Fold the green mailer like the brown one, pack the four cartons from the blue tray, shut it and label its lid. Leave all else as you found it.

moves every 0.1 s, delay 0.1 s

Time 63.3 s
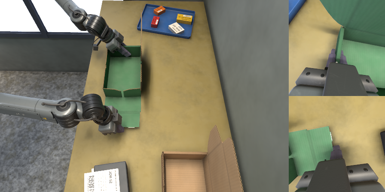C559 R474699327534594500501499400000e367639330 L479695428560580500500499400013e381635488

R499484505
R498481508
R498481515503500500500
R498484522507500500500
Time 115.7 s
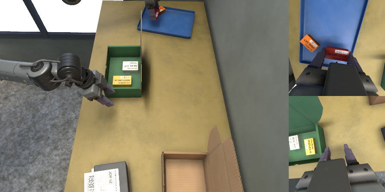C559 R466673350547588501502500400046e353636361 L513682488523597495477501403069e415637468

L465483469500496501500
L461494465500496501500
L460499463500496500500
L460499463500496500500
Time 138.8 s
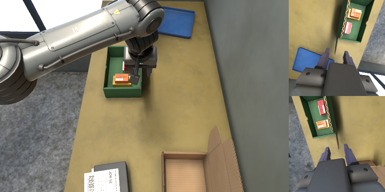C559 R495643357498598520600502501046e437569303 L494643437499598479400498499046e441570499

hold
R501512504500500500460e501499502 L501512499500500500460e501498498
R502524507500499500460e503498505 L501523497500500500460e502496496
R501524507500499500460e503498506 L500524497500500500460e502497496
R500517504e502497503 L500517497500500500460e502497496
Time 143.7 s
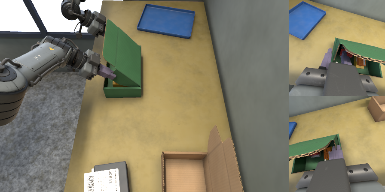C559 R468664370576565500499502400002e431576296 L468664425575566501504498400042e434588500

L499500500500500500540
L500500500500500500540
L500500500500500500536
hold
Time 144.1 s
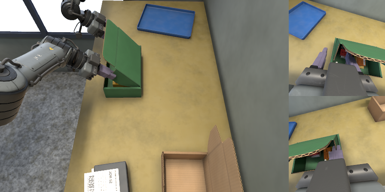C559 R468664370576565500499502400002e431576296 L468664425575566501504498400069e434588500

hold
hold
hold
hold
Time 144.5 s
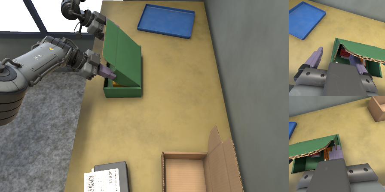C559 R468664370576565500499502400002e431576296 L468664425575566501504498400090e434588500

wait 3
L498499500e497501505
L497498500e494503507
L493495500e491508509
L490491499e487513510
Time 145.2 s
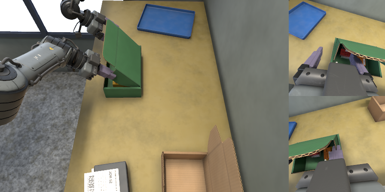C559 R468664370576565500498502400002e431576297 L467664426575566502504498400090e433589502

L488490502
L488490506
L492492515502504503500
L497495525505510508500
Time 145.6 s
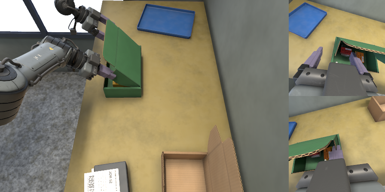C559 R468664370576565500499502400002e431576296 L463659427575566502504498400090e427594507

L501497533507513510500
L501497535508514511500
L506492529507514511500e491467526
L513486522507514511500e497470517
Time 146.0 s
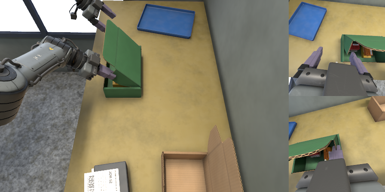C559 R468664370576565500498502400002e431576296 L462657439565575496485507401090e422583520

L520479511507515510500e505473506
L522476501506515510500e511477496
L524474496506515509500e515477491
L524474495506515509500e517474487
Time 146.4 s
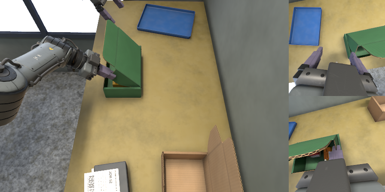C559 R468664370576565500498502400002e431576296 L470649445551585490462512408090e423571524

L524475493506516508500e517475486
L523476490506517507500
L519480482506517507500
L514485473506517506500
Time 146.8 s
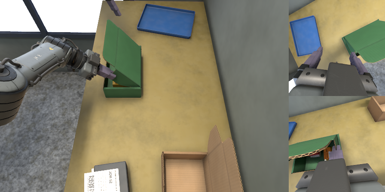C559 R468664370576565500498502400002e431576296 L480638442538592487439514422090e430561519

Re501499500 L507492467507517505500e524483464
L502497466507517504500e523481462
L500499465507517502500e520485461
L499501464507517502500e517489462
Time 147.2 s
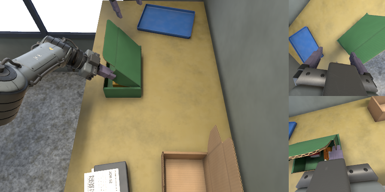C559 R468664370576565500498502400002e431576297 L484634429527596488420516442090e440554504

L499502464507518501500e515489459
L499501465507518500500e512489460
Re500500500 L498501467507517499500e510487459
L496502471508517499500e507485460
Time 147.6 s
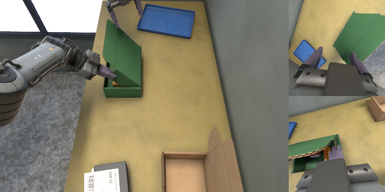C559 R468664370576565500498502400002e431577296 L484634413523597492407519468090e447549486

L495504477509517499500e505489462
L492506481509516498500e503495466
L492507484506511498500e501497476
L492506486e501502482
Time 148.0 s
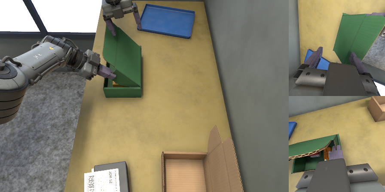C559 R468664370576565500498502400002e431576297 L481636402524597499403523495090e449544470

L495503491
L498502496500500500500
L499501500
hold
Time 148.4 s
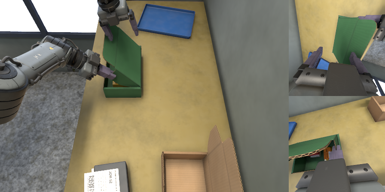C559 R468664370576565500498502400002e432575297 L479638398524597500403524499090e450545465

hold
hold
R500500500500500500512
L499501500
L498502500
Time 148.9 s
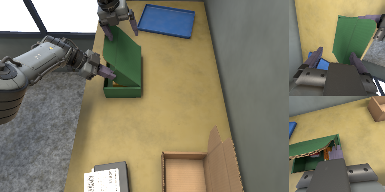C559 R468664370576565500498502400002e432576297 L479638398524597500403524499090e450545465

R499499501
R498498501 L498501500
R496497500 L498502500
R492494500 L498502500
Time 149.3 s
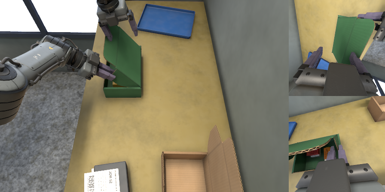C559 R468663370576565500498502400014e431576297 L478638398524597500403524499090e450545465

R489491499 L497502500
R488490497 L495504500
R489491494500500501500 L494505500
R494494489500499506500 L492507500
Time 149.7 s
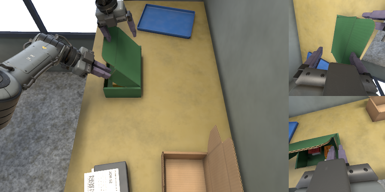C559 R463660369575566500499502400014e429576294 L477639398524597500403524499090e450546465

R498497483499497510500e460526467 L491508500
R501499475498496512500e465520474 L488512500
R506497473499495514500e478502481 L484518500
R511500472499494516500e488490485 L479526500
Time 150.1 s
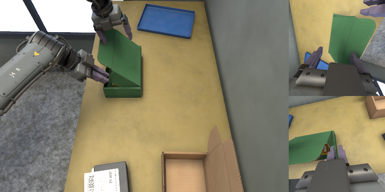C559 R463658361564576503503501400014e416584282 L472644398524597500403524499090e450548465

R521504481500492517500 L476534499
R529507492501491516500 L477539499
R532507499503489514500 L481541500e499525492
R532507501504487512500 L485540500e498523491
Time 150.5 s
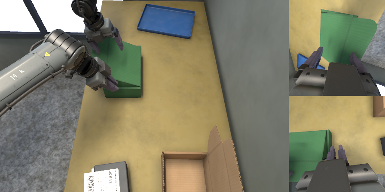C559 R473660354544589510515503401014e414580279 L463659398524597500403524499090e450557463

R532508501504485509500 L490536500
R533508502505484507500 L492531500
R532508502505483505500 L489528500500500498500
R533507502504483502500 L486525500500500495500
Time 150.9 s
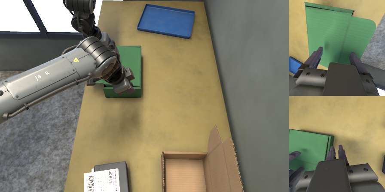C559 R487664355527593524536513408014e420578284 L458674398525597500403525499090e449567460

R532508502504483500500 L488519500500500492500
R531510503504482499500 L493514500500500489500
R528512507503482498500 L497513500500500488500
R524513512502482497500 L499513501500500487500e495511483
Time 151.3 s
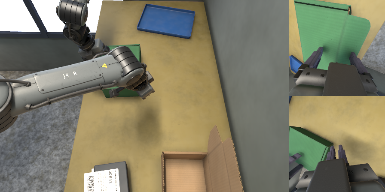C559 R501668356519591536559519422014e428579293 L454681398537593500407537499090e447574456

R515514519502483497500 L501511501500500486500
R506515524501483497500e513501528 L499508500501500487500
R499515527501482496500 L493504501501500494500
R496514526501482495500 L488500501500500502500
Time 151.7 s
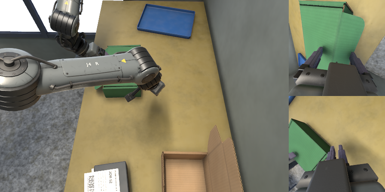C559 R507674365512590543579518441014e435580306 L453685397553585500415553499090e445578450

R496514527501483495500 L489495501500500508500
R495514527500483495500 L490492500500500512500
R496514527500483495500 L495492500500500513500
R495514527500483495500 L499495500500500512500
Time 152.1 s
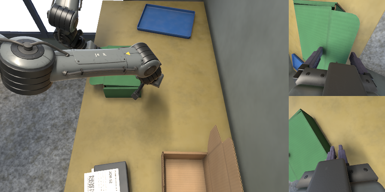C559 R505680377506588546593512465014e439583317 L448683398541591500409541499090e446577452

R495513527499483495500 L501498500500500507500
R495513525499483494500 L501499500
R496511520499483494500
R498507513499485495500
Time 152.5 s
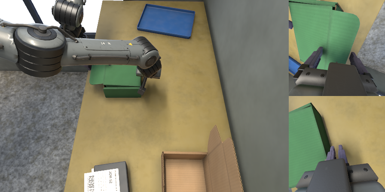C559 R503686388501588547599503490014e441585329 L448682398533594500406533499090e447575456

R500502506499492497500
hold
hold
hold
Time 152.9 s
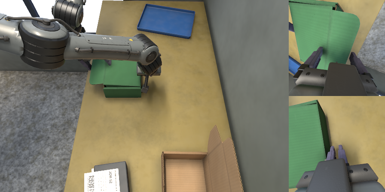C559 R502687390500589546600500501014e441585335 L448681398533594500406533499090e447575456

hold
R495501500 L501498500500500503500
R491501500 L503496500500500505500
R492500499 L506497500
R496499500 L508499500
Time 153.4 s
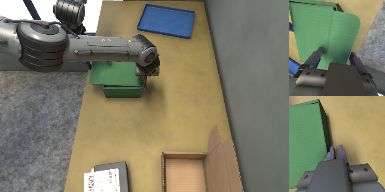C559 R500687390500589545600500501014e441585332 L449681398529596500404529499090e447574457

L508500500500500495500
L507499500500500490500
L507499500500500487500e499500488
L509498500500500486500e498501486
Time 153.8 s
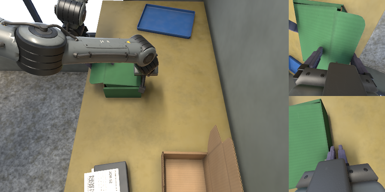C559 R500687390500589546600499501013e441585331 L452680398535594500406535499091e447574456

L511499500500500486500e497503485
R498501501500499501500 L512500500500499486500
L514497500500499488500
L516493500500499492500
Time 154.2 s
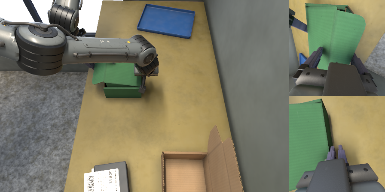C559 R500687390500589546600500501013e441585331 L455680398552585500415552500091e446576451

L517491501500500497500
L517491501500500502500
L517491501500499507500
L519492500500499510500
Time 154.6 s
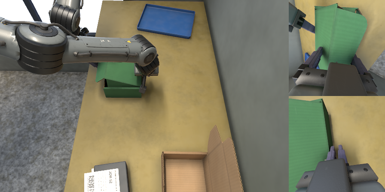C559 R500687390500589545600500501013e441585331 L460677398556583500417556500091e447573451

L521496500500499512500
L521500500499499513500
L518504501499499514500
L515509501499499514500e501498508
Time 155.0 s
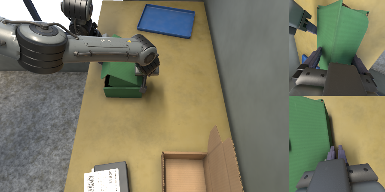C559 R501687390500589546600499501012e441585332 L468673398541591501409541500093e449568458

L506510501499499514500
L498511501499499515500
L492512501499499515500
L488512501499500516500
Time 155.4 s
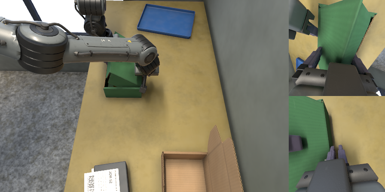C559 R500687390499589545600500502013e441585331 L472674398529596501404529500093e449567458

L486514501499500517500
L486514501499499516500
L487509501499499513500
L486508501499500512500
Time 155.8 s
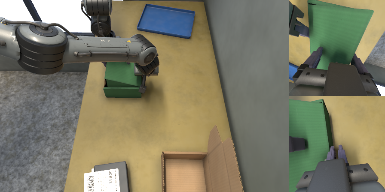C559 R500687390499589545600500501014e441585331 L468678398514599500401514499091e449570459

R499501500 L486512500500500510500
L488514500500500507500
L491512500
L494508500
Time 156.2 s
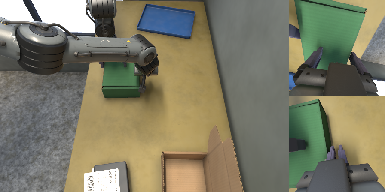C559 R499687390499589545600500501014e441585331 L464682398502600500400502499090e448573458

L494507500500500502500
hold
hold
hold
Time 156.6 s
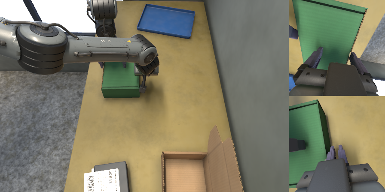C559 R500687391499589545600500501014e441585331 L463682398501600500400501499090e448573458

hold
R497501500
hold
R497501500
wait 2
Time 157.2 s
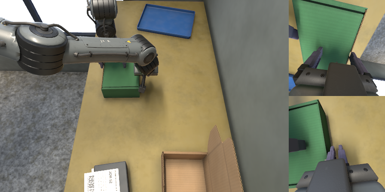C559 R499687391499589545600500501014e441585331 L463682398501600500400501499090e448573458

R499490497500500500520 L494496501
R499478494500500499500 L495485502e503487504
R499471489499501494500 L502477505499500500500
R497469483497502489500e494477450 L507476510
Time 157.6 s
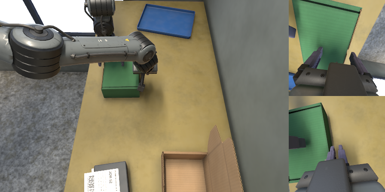C559 R499681389501589545600498501014e441582326 L462678398500600500400500499090e448571459

R488474472497502487500e486480442 L506482517498500500500
R480480462497502487500 L508489521
R474485459497502487500 L509494523498499501500
R472487460498502487500 L509495523498499501500
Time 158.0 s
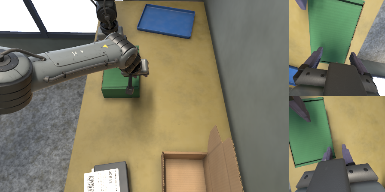C559 R493670375520589540598478498034e435574302 L466671406500600497400500499090e449565468

R469491462498502487500 L510495524498500500500
R466494463497502487500e460494456 L511496523
R465496462497502487500e457494460 L510496523499500500500
R467496461497502487500 L508496520498500500500
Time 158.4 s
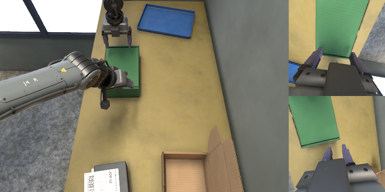C559 R479666358540585535591459496034e418571279 L470669416500600495400500499090e448563479

R469498460497502487500 L505498512
R471499459497502487500
R474501456497502487500
R477502454497502487500
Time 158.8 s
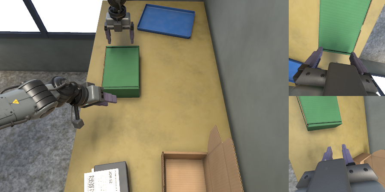C559 R466665340557577530581442496034e396570264 L472668420500600493400500499090e447562485

R479503454497502487500
R481503453497502486500
R483503452497502486500
R484504452497502486500
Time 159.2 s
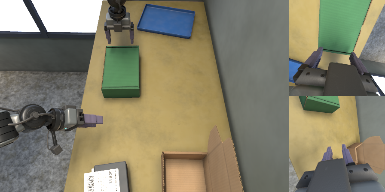C559 R457666319572565524568427497034e376568258 L472668420500600493400500499090e447562485

R484504452497502486500
R484504452497502486500
R484504452497502486500
R485504452497503486500
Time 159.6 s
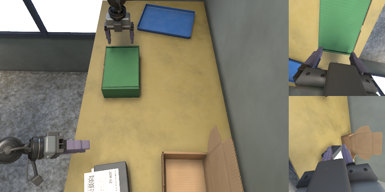C559 R450668298584550520552414499034e368567257 L472668420500600493400500499090e447562485

R484505452497503486500
R485504454497503486500
R487503462497502487500e504528507
R491502472497502487500e500528508
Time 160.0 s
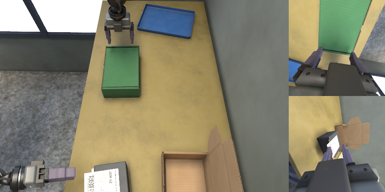C559 R443670278593533515533406502034e370573258 L472668420500600493400500499090e447562485

R495502485498502492500e498520506
hold
R501499499 L500500500
hold
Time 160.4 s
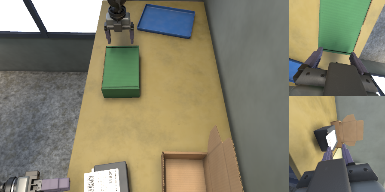C559 R441670272596524512524403503034e369581261 L472668421500600493400500499090e447562484

hold
hold
R501500500
R502499500
hold
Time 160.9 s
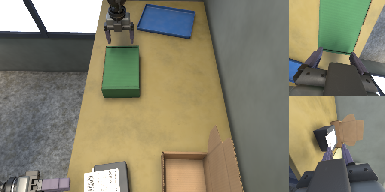C559 R441670272596524512524403503034e369581260 L472668421500600493400500499090e447562484

R501500500
hold
hold
R504512500500499500500 L500500500500500500460
R509524499e502525509 L500500500500500500460
